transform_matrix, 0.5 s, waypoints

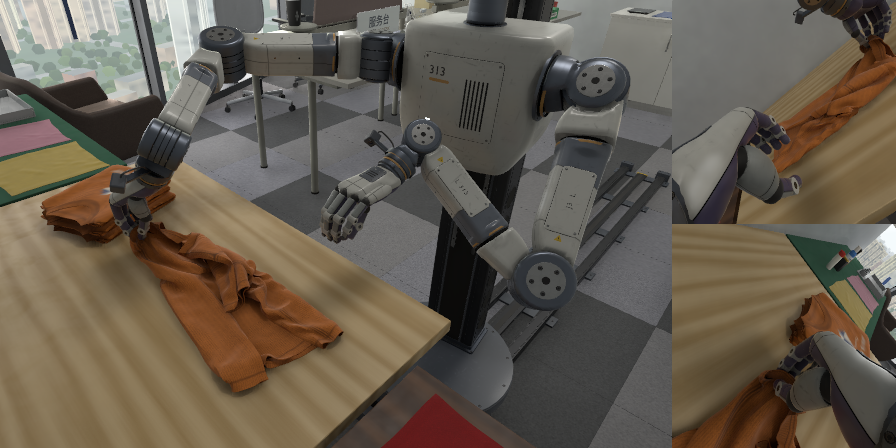R 615 -416 867, -1 4 -100, 28 -96 -4, 0, tips 16 44 122, 21 58 125, 4 59 124, -12 55 122, -28 57 109. L 414 -71 907, 41 -11 -91, -88 23 -42, 44, tips 14 -17 124, 21 -76 125, 4 -76 125, -13 -77 122, -28 -78 109. Base. Camera 978 353 1387, -66 -51 -55, -61 79 0
right matrix: 0.959 0.283 -0.010 0.615 0.284 -0.958 0.036 -0.416 0.001 -0.037 -0.999 0.867; gripper: 0.000; thumb: 0.016 0.044 0.122; index: 0.021 0.058 0.125; middle: 0.004 0.059 0.124; ring: -0.012 0.055 0.122; little: -0.028 0.057 0.109
left matrix: -0.250 -0.877 0.410 0.414 -0.968 0.226 -0.107 -0.071 0.001 -0.424 -0.906 0.907; gripper: 0.044; thumb: 0.014 -0.017 0.124; index: 0.021 -0.076 0.125; middle: 0.004 -0.076 0.125; ring: -0.013 -0.077 0.122; little: -0.028 -0.078 0.109
base: 0.000 0.000 0.000

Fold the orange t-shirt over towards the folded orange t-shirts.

right matrix: 0.983 0.184 -0.029 0.615 0.186 -0.970 0.155 -0.444 0.000 -0.158 -0.987 0.852; thumb: 0.017 0.052 0.119; index: 0.021 0.050 0.122; middle: 0.004 0.057 0.123; little: -0.028 0.058 0.109
left matrix: -0.250 -0.877 0.410 0.414 -0.968 0.225 -0.108 -0.071 0.003 -0.424 -0.906 0.907; thumb: 0.015 -0.018 0.124; index: 0.021 -0.074 0.125; ring: -0.013 -0.076 0.122; little: -0.028 -0.077 0.109
base: 0.000 0.000 -0.001
